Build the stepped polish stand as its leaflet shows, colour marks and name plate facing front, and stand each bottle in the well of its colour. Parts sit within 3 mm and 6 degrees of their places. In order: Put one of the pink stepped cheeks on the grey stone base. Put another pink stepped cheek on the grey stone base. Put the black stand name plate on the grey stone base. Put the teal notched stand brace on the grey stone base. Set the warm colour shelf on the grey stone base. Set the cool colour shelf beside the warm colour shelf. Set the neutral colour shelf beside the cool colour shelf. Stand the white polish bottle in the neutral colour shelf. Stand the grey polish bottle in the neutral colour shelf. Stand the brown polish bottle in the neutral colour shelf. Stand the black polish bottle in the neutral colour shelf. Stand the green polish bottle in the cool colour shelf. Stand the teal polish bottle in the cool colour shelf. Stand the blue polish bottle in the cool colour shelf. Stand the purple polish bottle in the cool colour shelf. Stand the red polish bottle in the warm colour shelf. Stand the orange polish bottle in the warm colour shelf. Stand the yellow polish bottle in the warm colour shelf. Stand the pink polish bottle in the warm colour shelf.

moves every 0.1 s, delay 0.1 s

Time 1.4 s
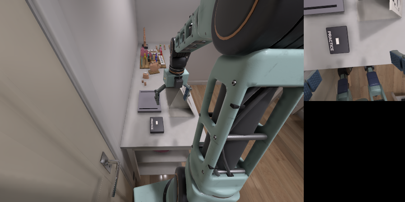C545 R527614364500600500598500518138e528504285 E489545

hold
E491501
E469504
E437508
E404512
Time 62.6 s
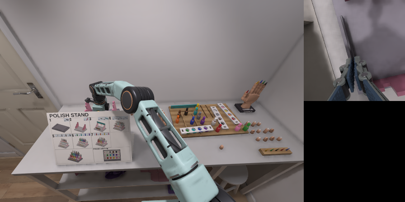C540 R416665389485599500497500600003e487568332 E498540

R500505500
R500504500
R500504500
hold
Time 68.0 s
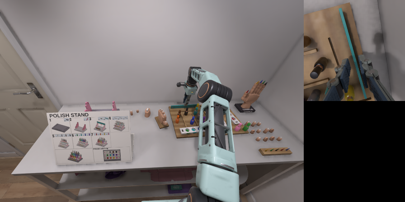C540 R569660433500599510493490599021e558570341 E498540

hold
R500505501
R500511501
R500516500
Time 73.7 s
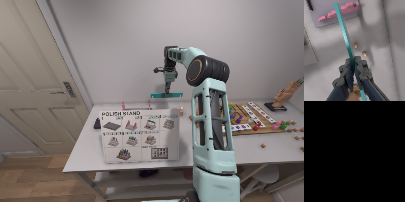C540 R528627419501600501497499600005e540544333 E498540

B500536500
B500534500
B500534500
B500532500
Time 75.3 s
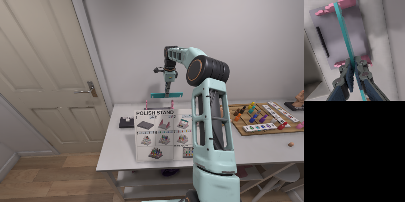C540 R528628419501600501497499600005e540544333 E498540

hold
hold
R495504503
R490509508
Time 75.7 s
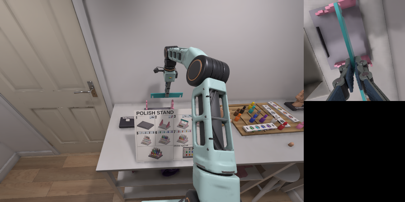C540 R528628419501600501497499600005e540544333 E498540

R484515513
R480519516
R480519515
R484518512
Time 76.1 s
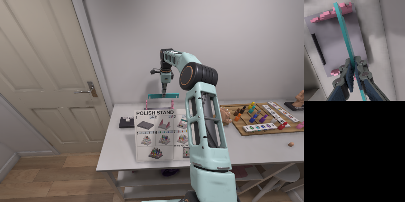C540 R521633424501600501497500600005e535553338 E498540

R491514507500500500500
R497511504
R499505501
R500502500
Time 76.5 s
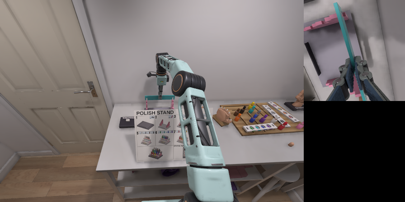C540 R517640428501600500497500600005e531561342 E498540

hold
R500500500
hold
R499500498
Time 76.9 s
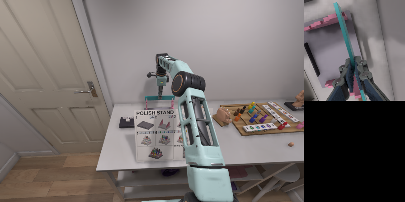C540 R517640428501600500497500600005e531561342 E498540

R498501497500500499500
R499502499
R499503500
R500503500
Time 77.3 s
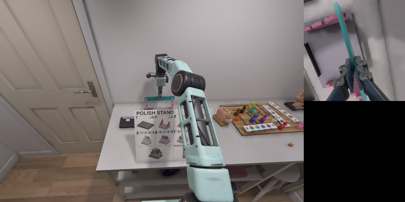C540 R516641428502600500497500600005e531560341 E498540

R500502500
R500502500
R500503500
R500503500
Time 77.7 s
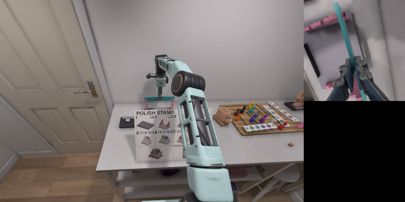C540 R516642428502600500497500600005e531560342 E498540

R500504500
R500504500
R500505500
R500504500
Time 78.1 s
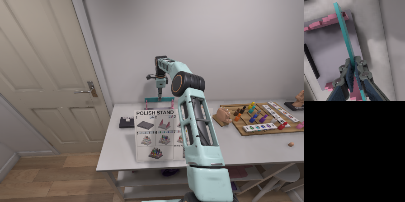C540 R516644427502600500496500600005e531561342 E498540

R500504500
R500504500
R500504500
R500503500
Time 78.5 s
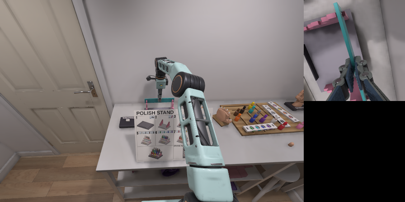C540 R516646427502600500496500600005e531562342 E498540

R500502500
R500502500
R500502500
R500503500
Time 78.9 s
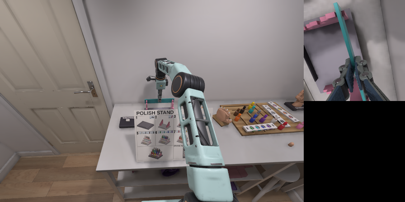C540 R516647428502600500497500600005e531562342 E498540

R500504500
R500505500
R500505500
R500505500
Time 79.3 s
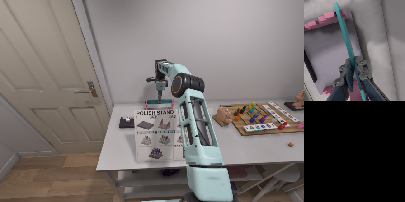C540 R516649428502600500496500600005e531563342 E498540

R500505500
R500505500
R500505499
hold
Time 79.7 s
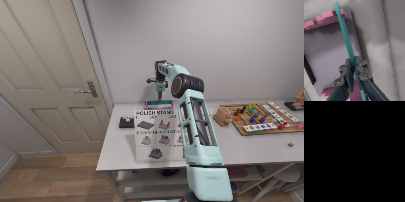C540 R516651428502600500496500600005e532563343 E498540

R500501500
hold
hold
R500501500500500500510
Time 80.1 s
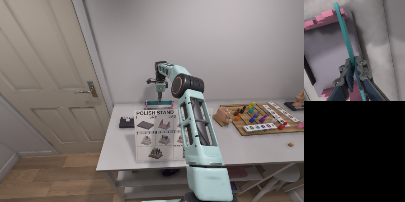C540 R516652427501600500496500600005e532564343 E498540

R500501500500500500509
hold
hold
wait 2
R501489500
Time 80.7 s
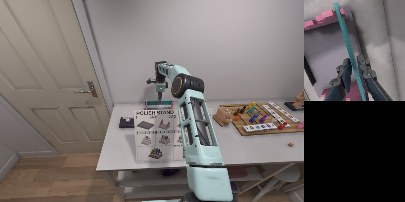C540 R516652427501600500496500600015e532564343 E498540

R503478500500501500500
R508474498500507500500
R513477496500514500500
R517482495500517500500
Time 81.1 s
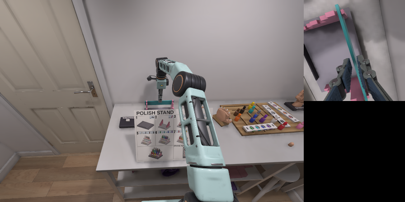C540 R518645427501600501501499600015e532560342 E498540

R518485495500518500540
R519490495500518500540
R519492495500518500540
R521493495500518500534
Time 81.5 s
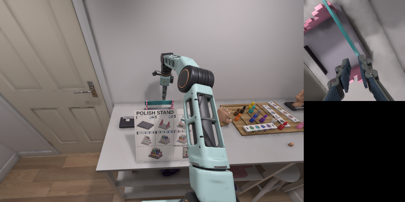C540 R525638425501600501527499596025e536553338 E498540

R521494494499518500500
R521495494499518500500
R521497494500518500500
R521497495500518500500
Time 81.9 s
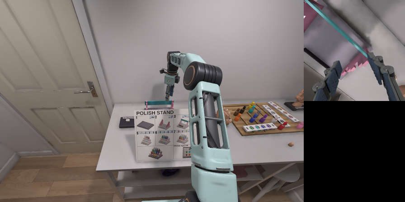C540 R534635422501600500552499585059e540549336 E498540

R521497494500518500500
R522498494500518499500
R521497494500518500500
R521498495500518500500
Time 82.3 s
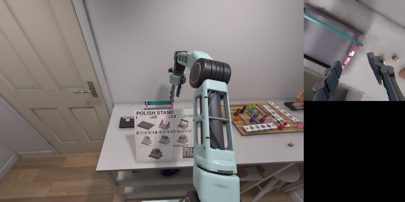C540 R544634419502600500574499567059e543546333 E498540

R521498495500518500500
R521497494500518500500
R521497494500518499500
R522498494499518499500
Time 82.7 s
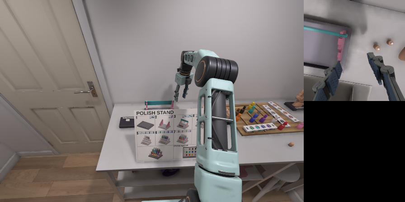C540 R553633417501600500589499545059e546543331 E498540

R521498494499517500500
R520500495500514500500
R517502495500509500500
R510502497500504500500
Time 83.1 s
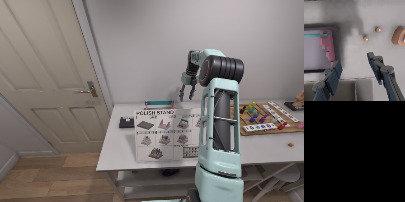C540 R562632414502600500598498521059e548542330 E498540

hold
R500500500
hold
hold
B500499500
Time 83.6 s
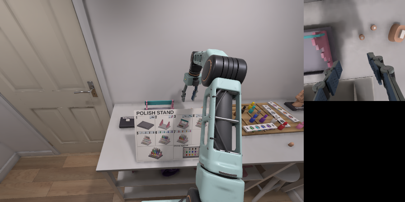C540 R565633413502600500598498517059e550542330 E498540

B500497500
B500495500
B500493500
B500490500
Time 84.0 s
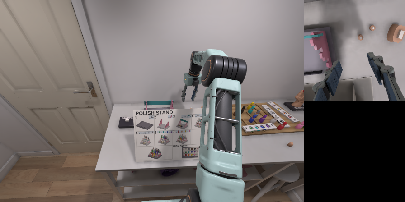C540 R565633414502600500598498517059e549542330 E498540

B500488500
R501500500500501500500 B500487500
B500485500
B500482500
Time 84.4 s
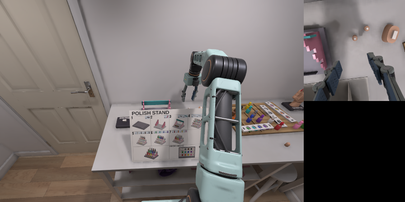C540 R565633413502600500599498517059e549542330 E498540

B500480500
B500479500
B500478500
B500475500
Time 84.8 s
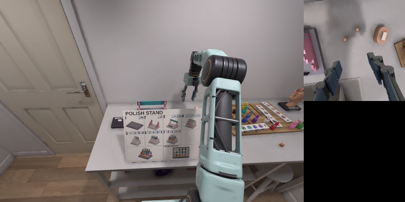C540 R565633414502600500599498517059e548542330 E498540

B500474500
B500473500
B500471500
B500469500
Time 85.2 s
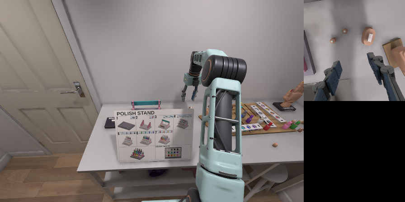C540 R565633414502600500599498517059e548542330 E498540

B500467500
B500466500
B500466500
B500465500
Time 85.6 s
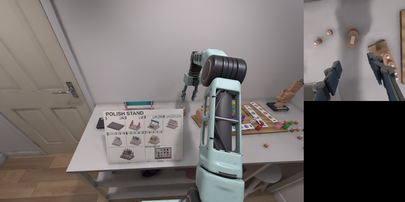C540 R565633414502600500599498517059e548542330 E498540

B500464500
B500462500
B500461500
B500461500
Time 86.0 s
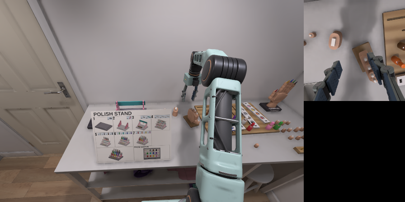C540 R565633414502600500599498517059e547542330 E498540

B500461500
B500460500
B500460500
B500459500
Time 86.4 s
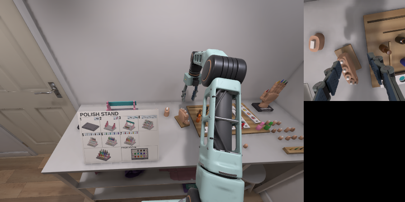C540 R565633414502600500599498517059e547542330 E498540

B500460500
B500459500
B500459500
B500460500
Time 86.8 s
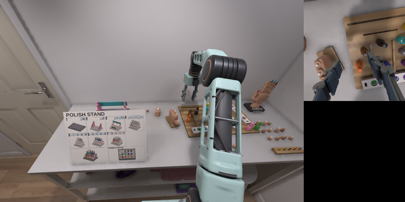C540 R565633414502600500599498517059e547542330 E498540

B500461500
B500461500
B500461500
B500462500
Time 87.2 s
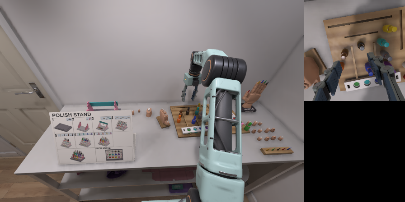C540 R565633414502600500599498517059e547542330 E498540

B500463500
B500464500
B500465500
B500466500
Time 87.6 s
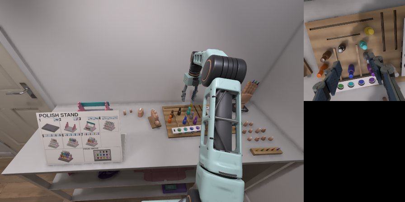C540 R565633414502600500599498517059e548542330 E498540

B500467500
B500468500
B500469500
B500470500
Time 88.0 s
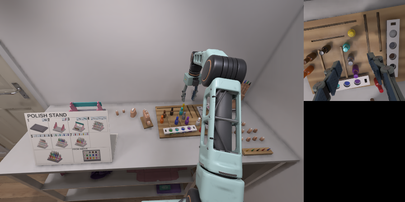C540 R565633414502600500599498517059e548542330 E498540

B500472500
B500474500
B501476500
B501477500
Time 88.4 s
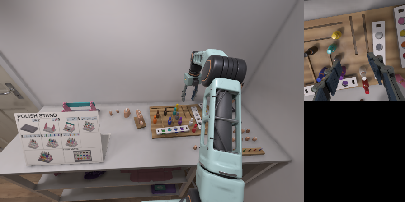C540 R565633414502600500599498517059e548542330 E498540

B500479500
B499481500
B500483500
B500484500
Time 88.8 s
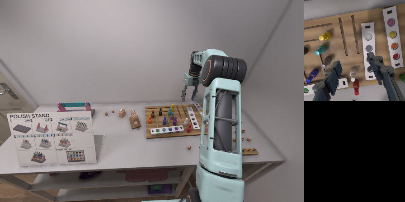C540 R565633414502600500599498517059e549542330 E498540

B500486500
R500500500 B500489500
B500491500
B500493500
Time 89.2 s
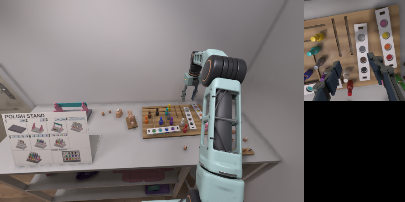C540 R565633414502600500599498517059e549542330 E498540

B500495500
hold
hold
hold
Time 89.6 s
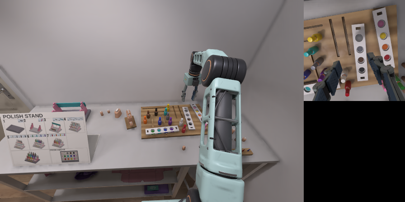C540 R565633414502600500599498517059e549542330 E498540

R508506501
R519512502
R531520503
R538526503
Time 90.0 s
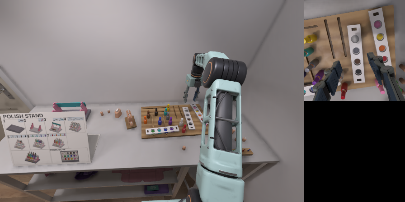C540 R570636414502600499599498517059e551544331 E498540

R542530503
R541533504
R533536503501500501500
R525538502
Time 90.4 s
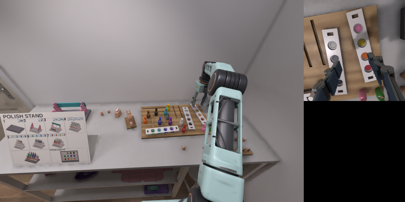C540 R587650415501600499599499517059e560555334 E498540

R515531501
R506522501
R501511501
hold
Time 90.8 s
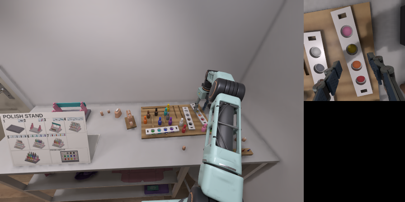C540 R593662415501600499599499517059e565565337 E498540

hold
hold
hold
R500508499
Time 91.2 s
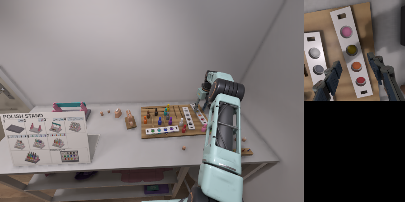C540 R593662416501600500599499517059e565565337 E498540

R500515499
R500518499
R500515500500500500478
R500509500
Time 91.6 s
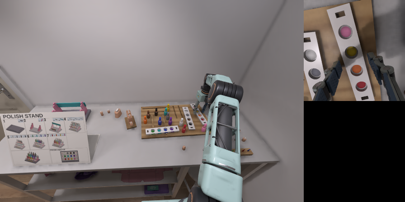C540 R593668415501600500599499517058e565568337 E498540

R500503500
hold
hold
R497492500
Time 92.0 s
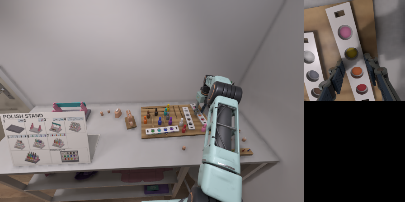C540 R593670415501600500599499517043e565569338 E498540

R491484502500501500500
R477478505500505499490
R463477507500509499500
R454478509500512500500
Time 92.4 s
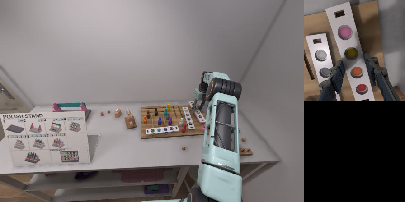C540 R586663417501600500599499512043e562565338 E498540

R452480508499514501500
R451482507499515501500
R450481506500516500500
R450481504500516500500
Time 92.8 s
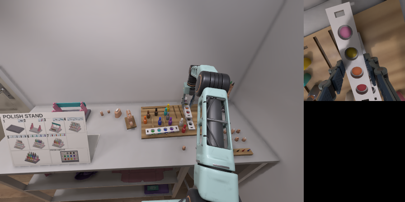C540 R565654420501600499600499490043e551558338 E498540

R451481503500516500500
R450482502500516500500
R450481500500516500500
R450482499500516501500
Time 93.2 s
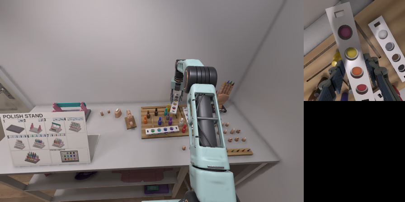C540 R543646422501600500594499466043e538553338 E498540

R450482498500516501500
R451484496499516500500
R450483496499517500500
R449484494500517500500
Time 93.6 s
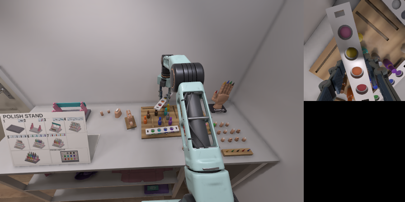C540 R521639421501600499583499444043e527549336 E498540

R449486493500517500500
R449488490500517500500
R450489490500517500500
R449490488500517500500
